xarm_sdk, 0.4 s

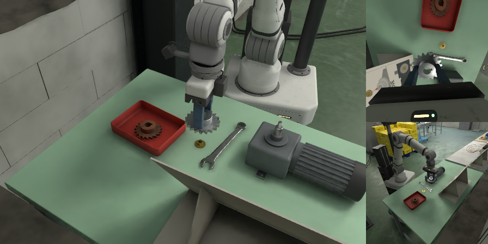R 547 -112 183, 0 0 -100, -99 15 0, 44. Camera 1118 -13 686, -72 -18 -67, -26 97 1
arm.set_servo_cartesian([547.4, -111.7, 182.6, -179.8, -0.1, -98.3])
arm.set_gripper_position(340)

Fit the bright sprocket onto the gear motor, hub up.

arm.set_servo_cartesian([507.3, -22.6, 184.3, -180.3, -0.1, -109.2])
arm.set_gripper_position(263)
